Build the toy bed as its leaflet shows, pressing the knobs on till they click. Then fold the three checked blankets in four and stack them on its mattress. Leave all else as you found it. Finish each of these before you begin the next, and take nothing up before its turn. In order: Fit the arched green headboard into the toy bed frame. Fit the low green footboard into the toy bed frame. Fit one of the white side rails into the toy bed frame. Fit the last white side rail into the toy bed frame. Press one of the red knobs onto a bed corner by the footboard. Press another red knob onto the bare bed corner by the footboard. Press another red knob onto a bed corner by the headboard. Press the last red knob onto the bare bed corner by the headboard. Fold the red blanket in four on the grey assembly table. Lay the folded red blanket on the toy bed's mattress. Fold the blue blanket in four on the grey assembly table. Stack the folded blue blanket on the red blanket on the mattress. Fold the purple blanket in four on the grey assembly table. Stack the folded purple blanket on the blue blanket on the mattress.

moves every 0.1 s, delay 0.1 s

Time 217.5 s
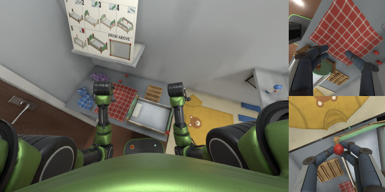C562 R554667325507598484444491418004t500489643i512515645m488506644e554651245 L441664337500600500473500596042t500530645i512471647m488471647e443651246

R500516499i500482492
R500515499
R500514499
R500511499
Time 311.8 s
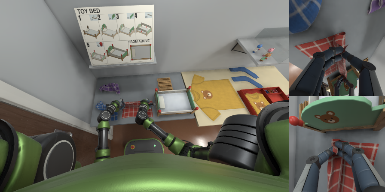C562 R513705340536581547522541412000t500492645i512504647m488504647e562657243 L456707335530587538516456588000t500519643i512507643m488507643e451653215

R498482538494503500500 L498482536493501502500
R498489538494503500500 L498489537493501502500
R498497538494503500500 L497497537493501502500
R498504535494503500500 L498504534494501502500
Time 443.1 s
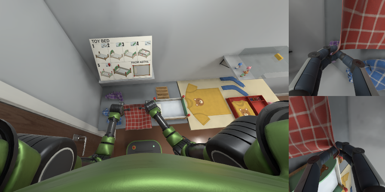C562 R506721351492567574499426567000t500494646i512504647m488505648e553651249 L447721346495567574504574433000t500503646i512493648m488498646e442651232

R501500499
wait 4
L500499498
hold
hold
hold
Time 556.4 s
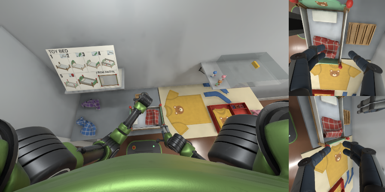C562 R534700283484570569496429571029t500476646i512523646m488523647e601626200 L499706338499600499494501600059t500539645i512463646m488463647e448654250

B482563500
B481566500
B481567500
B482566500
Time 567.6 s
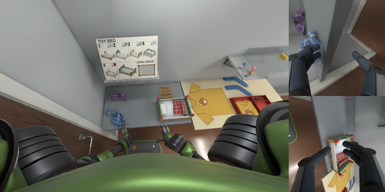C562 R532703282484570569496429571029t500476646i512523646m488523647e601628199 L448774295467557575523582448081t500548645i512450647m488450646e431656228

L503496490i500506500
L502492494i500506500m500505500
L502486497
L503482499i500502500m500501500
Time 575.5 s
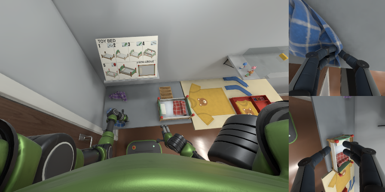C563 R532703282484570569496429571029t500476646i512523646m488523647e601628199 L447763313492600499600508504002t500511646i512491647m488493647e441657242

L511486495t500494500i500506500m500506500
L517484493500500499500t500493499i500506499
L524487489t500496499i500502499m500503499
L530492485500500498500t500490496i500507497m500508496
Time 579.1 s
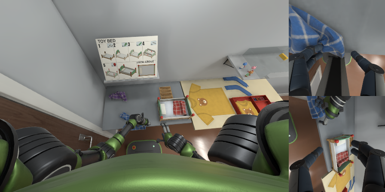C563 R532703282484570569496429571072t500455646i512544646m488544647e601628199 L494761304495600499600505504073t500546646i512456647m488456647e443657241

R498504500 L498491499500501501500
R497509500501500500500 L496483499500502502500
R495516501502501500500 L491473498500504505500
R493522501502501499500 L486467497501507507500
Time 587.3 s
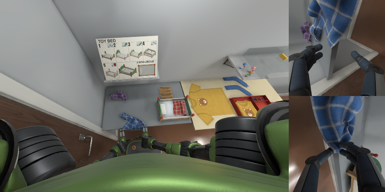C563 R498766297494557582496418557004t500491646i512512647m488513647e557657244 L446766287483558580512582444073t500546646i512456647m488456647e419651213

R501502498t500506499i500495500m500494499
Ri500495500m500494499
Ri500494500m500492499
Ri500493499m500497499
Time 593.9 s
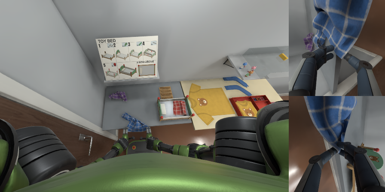C563 R506764294491557582500418557000t500497646i512508647m488509648e568656240 L454765293494557582504582443014t500516645i512485647m488485647e423652214

L501503497t500495500i500505500m500505500
L500503497t500495500i500505500m500505500
L500503498t500495500i500505500m500505500
L500502498t500495500i500505500m500505500
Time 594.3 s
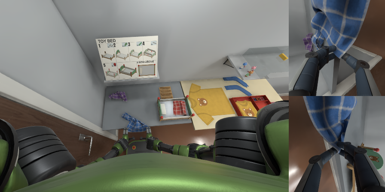C563 R506764294491557582500418557000t500497646i512508647m488509648e568656240 L454766292494557582504582443002t500510645i512491647m488491647e423652215

Lt500495500i500505500m500505500
Lt500495500i500506500m500505500
Lt500495500i500506500m500505500
R500498500 L500499500t500497499i500504499m500503499
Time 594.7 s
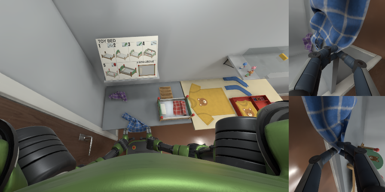C563 R506764294491557582500418557000t500497646i512508647m488509648e568656240 L454766292494557582504582443000t500506646i512494648m488496647e423652216

R501493501499500500500 L500494500500501500500t500490495i500510495m500508496
R503487503 L499486500499502500500t500483491i500515492m500513493
R504477505498500500500 L498476500499504500500t500482490i500516492m500514493
R505469506 L496467501498505500500
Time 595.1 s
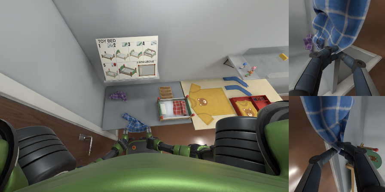C563 R507762295491558581500419558000t500497646i512508647m488509648e569655239 L454764292495558581504581442000t500504645i512496647m488499646e422652214

R504460508498500500500 L497458504498505500500
R504455509 L497452507498505500500
R504451511498500500500 L497449509498505500500
R503450511 L497448510499504500500
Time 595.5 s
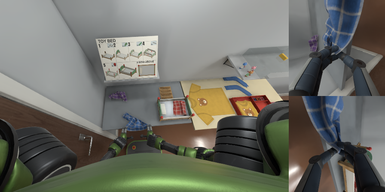C563 R508750297491560580500420560000t500497646i512508647m488509648e576653235 L453752293500560580501580440000t500504645i512496647m488499646e421648204

R503450511498500500500 L497448511499504500500
R502450511 L498448511499504500500
R502449509498500500500 L497448510498504500500
R501448507 L498447507498503500500
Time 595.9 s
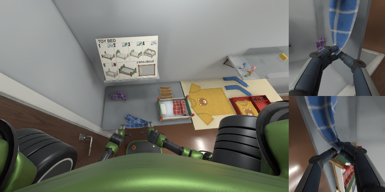C562 R508735301491561578500421562000t500497646i512508647m488509648e581651229 L452736297503561579498579439000t500504645i512496647m488499646e425644195

R502448504498500500500 L498447505498502500500
R501448503 L499447504498502500500
R501448503499500499500 L498447503
R501449503499500499500 L498447503499502501500
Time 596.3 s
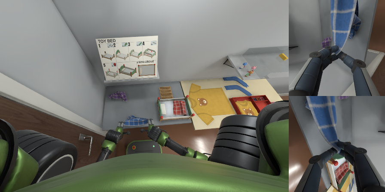C562 R509719302491563577500423563000t500497646i512508647m488509648e583649225 L452720298505563577496577437000t500504645i512496647m488499646e427641189

R500449502 L498447502
R501449500 L499447501500502500500
R500449499501501500500 L500447499501502500500
R501449498502501500500 L500448498502502500500
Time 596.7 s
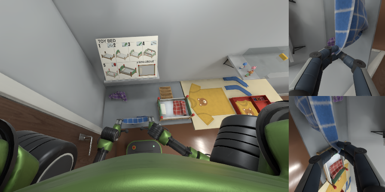C562 R509703303491564576499423564000t500497646i512508647m488509648e585648223 L451704299507564576495577436000t500504645i512496647m488499646e429639186

R500454498 L500452498
R500459498502500500500 L500458498502501500500
R500468498502500500500 L500467498
R500476499 L500475498
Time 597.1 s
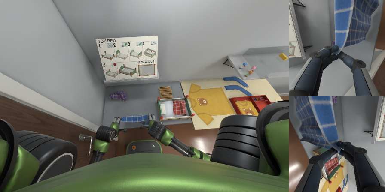C562 R509689302491563578499422563000t500497646i512508647m488509648e586648224 L451689298508563577494578438000t500504645i512496647m488499646e428637183

R500485499 L500485499501500500500
hold
L500497500
hold
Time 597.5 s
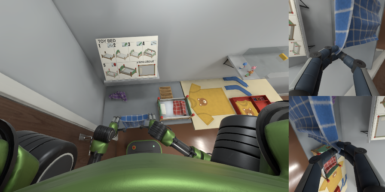C562 R509684302491562578499422562000t500497646i512508647m488509648e586648224 L451684298508562578494578438000t500504645i512496647m488499646e428636182

hold
hold
hold
hold
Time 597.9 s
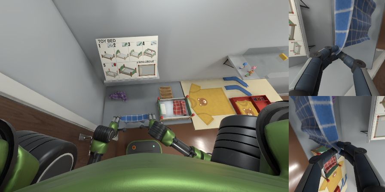C562 R509684302492562578500421562000t500497646i512508647m488509648e586648224 L451684298508562578494579438000t500504645i512496647m488499646e428636181

hold
hold
hold
hold
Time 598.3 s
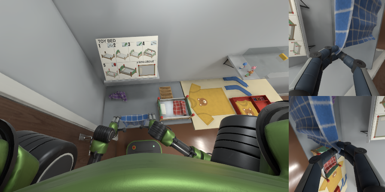C562 R509684302491562578500421562000t500497646i512508647m488509648e586648224 L451684298508562578494579438000t500504645i512496647m488499646e428636181

hold
hold
hold
hold
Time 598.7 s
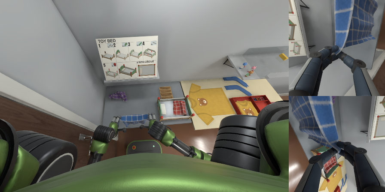C562 R509684302492562578500421562000t500497646i512508647m488509648e586648224 L451684298508562578494579438000t500504645i512496647m488499646e428636181

hold
hold
hold
hold
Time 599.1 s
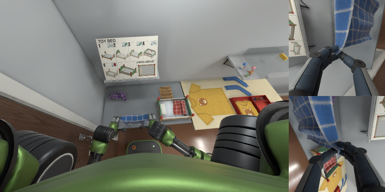C562 R509684302492562578500421562000t500497646i512508647m488509648e586648224 L451684298508562578494579438000t500504645i512496647m488499646e428636181

hold
hold
hold
hold
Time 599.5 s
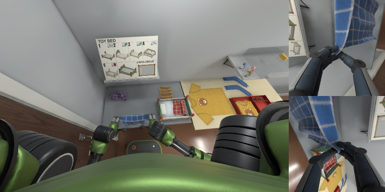C562 R509684302492562578500421562000t500497646i512508647m488509648e586648224 L451684298508562578494579438000t500504645i512496647m488499646e428636181

hold
hold
hold
R501501497 L500500497500500499500
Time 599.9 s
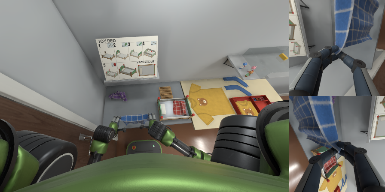C562 R509684302492562578500421562000t500497646i512508647m488509648e586648224 L451684298508562578494579438000t500504645i512496647m488499646e428636181

R501501493 L500501493
R501502486499500500500 L501502486499500498500
R501503481 L501503481498500497500
R502505477498500500500 L501504476498500496500
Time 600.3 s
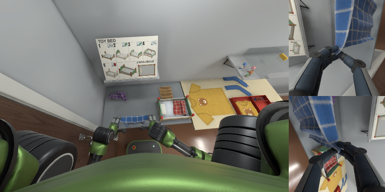C563 R509685299492562578500422562000t500497646i512508647m488509648e588647225 L451685295509562578495578438000t500504645i512496647m488499646e427635180

R502507474498500500500 L501505473498500496500
R502511475497500500500 L501508472498500496500
R502515477497500500500 L501512474497500496500
R502520481497500500500 L501518478497500496500
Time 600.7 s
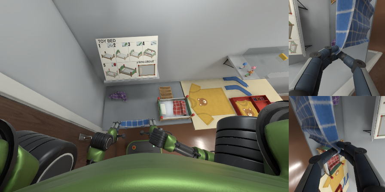C562 R510687292492564577500423564000t500497646i512508647m488509648e593646229 L452686288511563576498577436000t500504645i512496647m488499646e426629174

R501524486497500500500 L501523483496501497500
R501527490497500500500 L501526488497501497500
R501529494497499500500 L500528492497501498500
R501530497 L500530496
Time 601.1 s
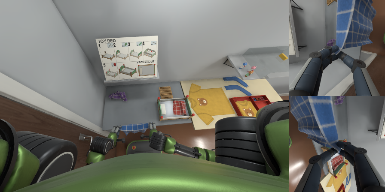C562 R510694287492566575500425566000t500497646i512508647m488509648e597645232 L452693282514566574500575434000t500504645i512496647m488499646e427625170

R500529501 L500530499498500499500
R500529505 L500530503
R499527509 L500528507
R499521516 L499523515500500500500
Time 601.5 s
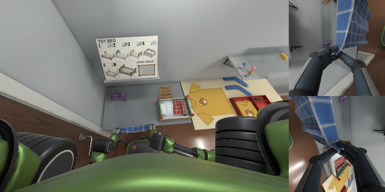C562 R510703288491567574499426567000t500497646i512508647m488509648e596645231 L452702282515567573501574432000t500504645i512496647m488499646e431627171

R499514522 L499517521
R500507527 L499509527500500501500
R500503529 L500505529
R500501530 L500502530
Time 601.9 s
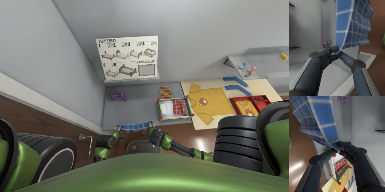C562 R510708294491567574499426567000t500497646i512508647m488509648e591646226 L452708288515567573501574433000t500504645i512496647m488499646e435632176

R500500530 L499501531500500501500
R500501530 L499500531
R499500530 L499500531500500501500
R500501530 L500501531500499501500
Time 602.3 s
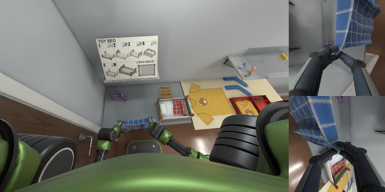C562 R510708303491567574499426567000t500497646i512508647m488509648e584648222 L452708297514567573500574433000t500504645i512496647m488499646e437639184

R499502530 L500502531500499502500
R500502530 L500502531500498502500
R499502530 L500503530
R500503530 L499502531500498501500
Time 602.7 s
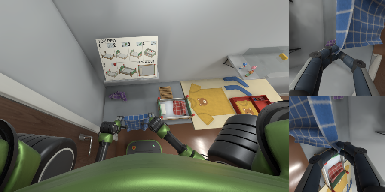C562 R510709312491567574499426567000t500497646i512508647m488509648e576651222 L452709307512567573499574433000t500504645i512496647m488499646e438644192

R500502530 L500503530500499501500
R500502527 L500502527501499501500
R500502524 L500502524501499501500
R500502518 L500501518500499501500
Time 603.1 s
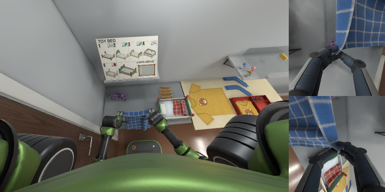C563 R510710321491567574499426567000t500497646i512508647m488509648e569653224 L452710316510567574500574433000t500504645i512496647m488499646e438649200

R500501513 L500501514500499501500
R500500508
L500500504
hold
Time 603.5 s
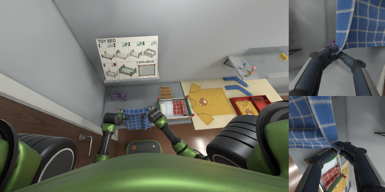C563 R509710325491567574499426567000t500497646i512508647m488509648e566654227 L452710320509567574500574433000t500504645i512496647m488499646e439651205

hold
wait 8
R500503500 L500503500
R500507500 L500507500500499501500
R500512501 L501512501500498501500
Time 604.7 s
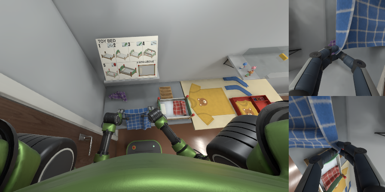C563 R509710326491567574499426567000t500497646i512508647m488509648e565654227 L452710320509567574500574433000t500504645i512496647m488499646e439651205

R501517502 L501517502500497501500
R501521505 L501521504500497501500
R500523507 L501523507500497502500
R500524509 L501524509500497502500
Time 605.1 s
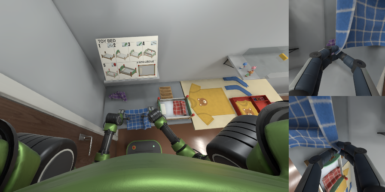C563 R510716327491567574499426567000t500497646i512508647m488509648e565654228 L452716321506567574501574433000t500504645i512496647m488499646e438651207

R499524511 L500524511500497502500
R499524512 L499524512
R499524513 L499524513500497501500
R500524512 L500524512500498501500
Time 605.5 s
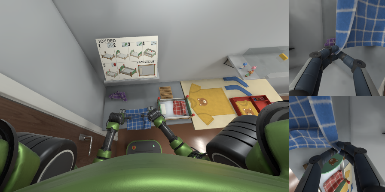C563 R509723330491567574499426567000t500497646i512508647m488509648e562655230 L452723325502567574501574433000t500504645i512496647m488499646e438653211

R500525511 L500524511500498502500
R500525507 L500525507500498502500
R500524502 L500524503
R501521494 L501521493
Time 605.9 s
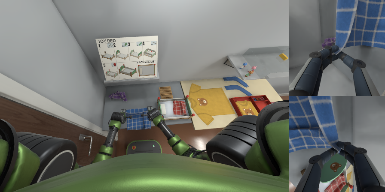C563 R509731333491567574499426567000t500497646i512508647m488509648e559656234 L451731328500567574501574433000t500504645i512496647m488499646e438654217

R501517485 L501517485
R502513478501500500500 L502512477501500500500
R502509473 L502509474
R502507472502500500500 L502507472502500500500
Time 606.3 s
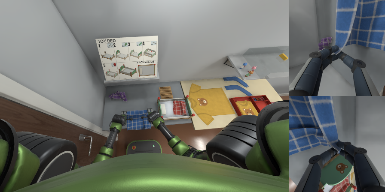C562 R514734336491567574499426567000t500497646i512508647m488509648e564653240 L456734330499567574501574433000t500504645i512496647m488499646e442652222

R502506472 L502506472
R502507473 L502508472
R502509473501500500500 L502509473501500500500
R502510474 L502510474502500500500
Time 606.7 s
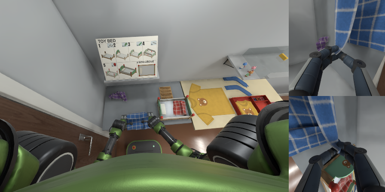C563 R510739322491565575499425566000t500497646i512508647m488509648e564655230 L452739316499566575501575434000t500504645i512496647m488499646e435652210

R502511473501500500500 L501511474
R502512475 L501512474
R503514475502500500500 L501513475502500500500
R502516477 L502516476
